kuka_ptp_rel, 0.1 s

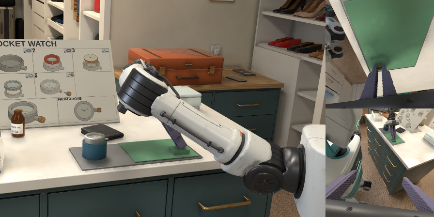R joints 127 63 -66 101 -28 93 -18, 274 -155 290, -1 75 -66, 100 0 -3, 128. L joints 18 121 -26 95 -27 72 104, 386 445 41, 29 -49 -82, 87 50 0, 11. Torso joints 204. Base. Camera -938 374 527, 96 9 -28, 12 -99 7

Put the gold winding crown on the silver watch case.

L: PTP_REL {A1 -0.40, A2 0.95, A3 1.22, A4 -0.60, A5 0.22, A6 1.09, A7 0.48}
L: GRIP(0.0)
